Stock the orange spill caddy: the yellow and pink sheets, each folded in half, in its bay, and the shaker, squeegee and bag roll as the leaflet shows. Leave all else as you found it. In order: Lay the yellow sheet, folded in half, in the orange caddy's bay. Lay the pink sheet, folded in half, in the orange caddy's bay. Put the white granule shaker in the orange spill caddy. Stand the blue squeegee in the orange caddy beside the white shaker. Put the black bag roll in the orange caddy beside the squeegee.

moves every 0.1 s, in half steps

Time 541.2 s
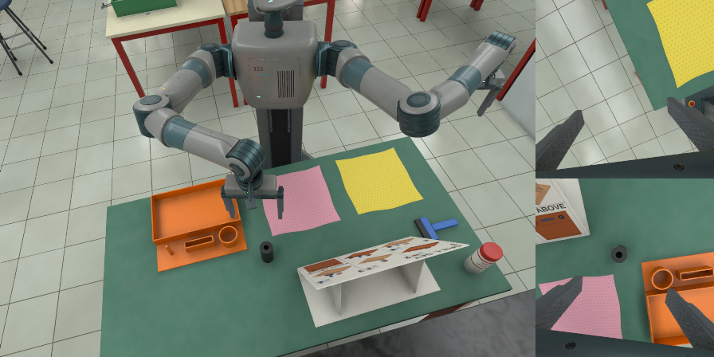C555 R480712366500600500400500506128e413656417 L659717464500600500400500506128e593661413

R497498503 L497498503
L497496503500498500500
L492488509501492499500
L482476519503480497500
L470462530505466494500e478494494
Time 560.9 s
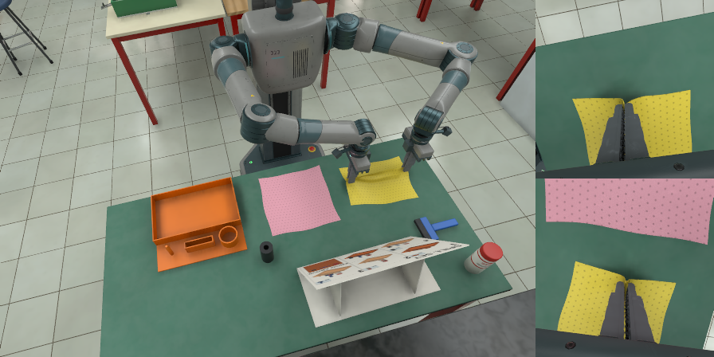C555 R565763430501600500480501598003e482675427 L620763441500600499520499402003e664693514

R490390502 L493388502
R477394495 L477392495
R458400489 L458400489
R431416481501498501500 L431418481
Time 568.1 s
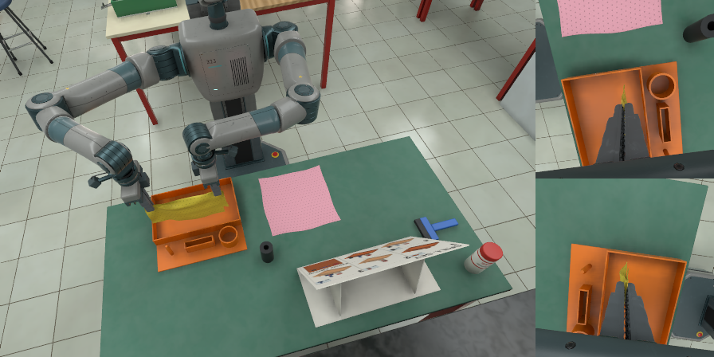C555 R390729384500600500477500597003e324665437 L445729397500600500524500403003e517673441

R512566487500498500500 L514566491500498500500
R511576491 L513576495
R505574510494498497500 L505574513496498499500
R497566530489500498500 L499568531490500499500
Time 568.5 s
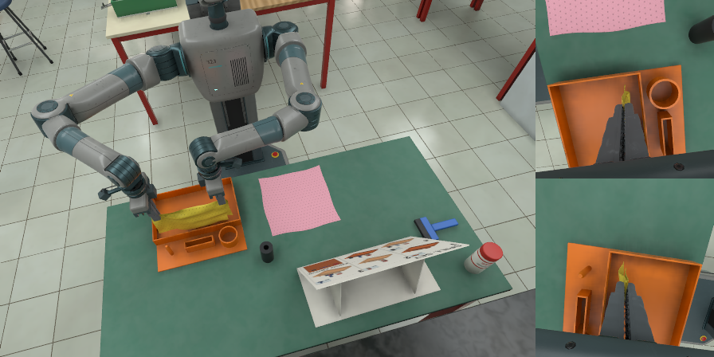C555 R392743383500600500476500597003e325671435 L447742396501600500525500403003e519680440

R491554546484500496500 L491556546484500496500
R490548553483500495500 L488550554481500497500
R490546556480500495500e451524542 L488546554481500497500
R488548554480500495500e452524543 L490548556481500497500
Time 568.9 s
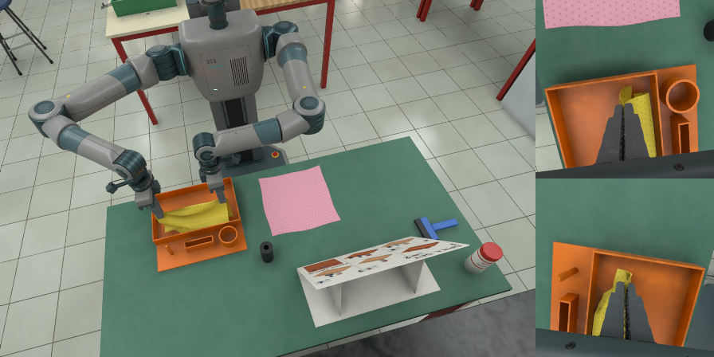C555 R390751390502600491476509597003e316676442 L445751403503600491525490404003e523685441

R490546556480500495500e454522545 L490548556480500495500
R488546554481500494500 L490546556480500495500
R487546556480498495500 L487546556480500495500
R488546554480500495500 L487544556481500494500
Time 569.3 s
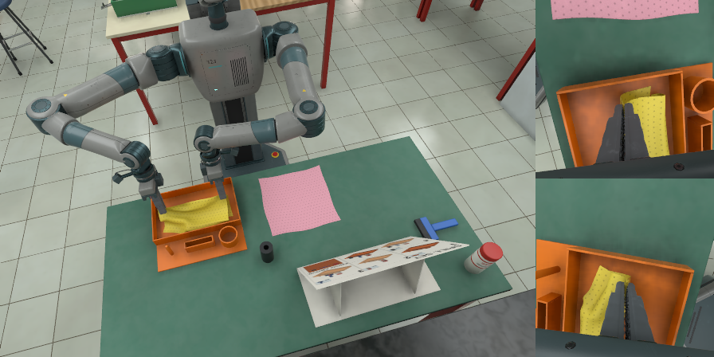C555 R388761400506597477477523594003e308681450 L442761414506597477524476406003e522688441

R490542550480500495500 L488542552483500495500
R492536544483500495500 L492538544484500496500
R494522530 L496524529
L499510516
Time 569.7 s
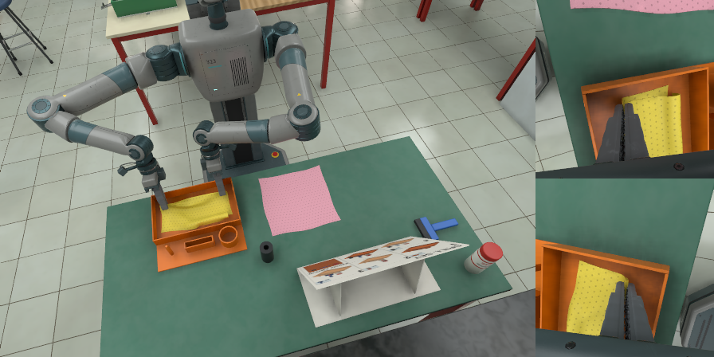C555 R386768408508594467477534591003e302686457 L440768421508594468523467409003e519692440

R500502506
hold
hold
L500498503499500499500
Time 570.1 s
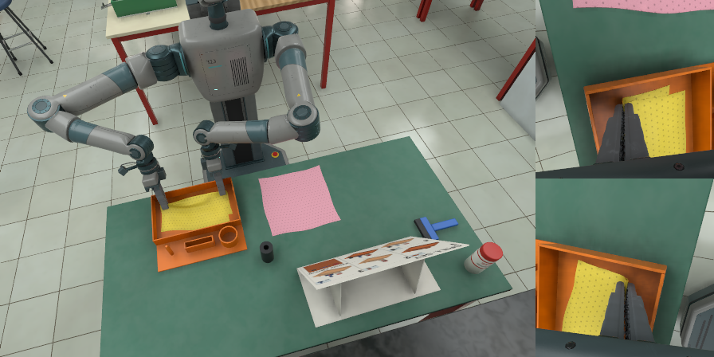C555 R386769408508594467477534591003e302686457 L440768422508594468523467409003e519692440

hold
hold
hold
hold
R503496503500500500523 L501498501500500500524
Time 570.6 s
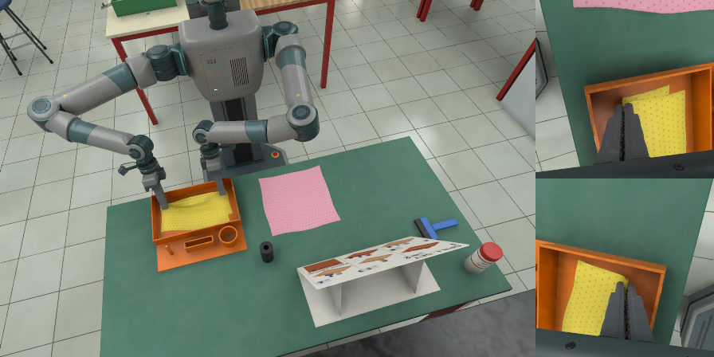C555 R386769408508594467477534591003e302686457 L440768422509594467523466409003e518692440

hold
hold
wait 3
R500496503 L502496504
R499482507 L500482508
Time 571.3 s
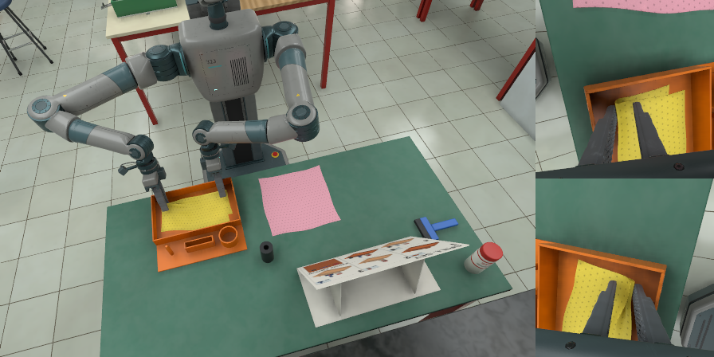C555 R386768408508594467477534591026e302686457 L440768422509594467523466409027e518692440

R498462514 L498462514
R497434521 L497436519
R498416523 L498416523
R515406516501500501500 L516408518501500501500
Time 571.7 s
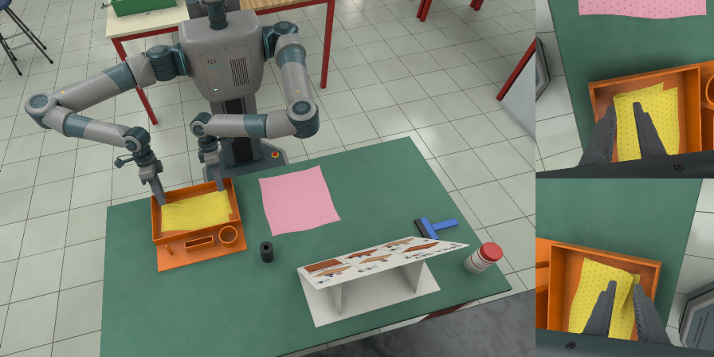C555 R385759411509594467477534591026e300683460 L440759424509594467523466409027e518686440

R541412508504500501500e529460462 L539410508504500501500
R577442502509500502500e564456421 L575442501507500501500
R606476499510500504500e588464394 L602476498510500501500
R622502500512500505500e611476382 L620502499511500502500
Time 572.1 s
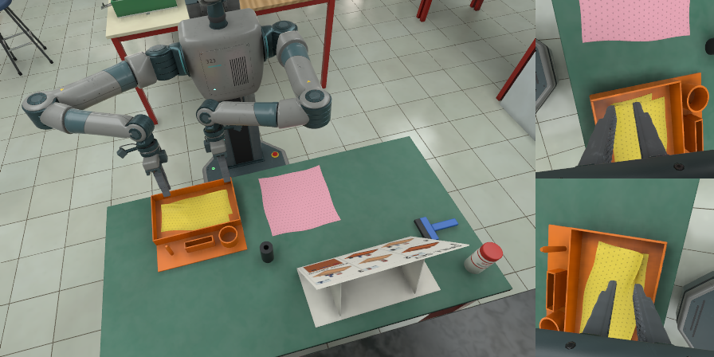C555 R396748412508595471477530593026e309676449 L450748425508595470523469408027e530679442

R627508500511500502500e624482388 L625510500513500504500
R626510501511502502500e625486398 L625510500513500504500
R625510503511502502500e626490409 L623510501513502504500
R625510503511500502500e631494419 L625510500511500502500
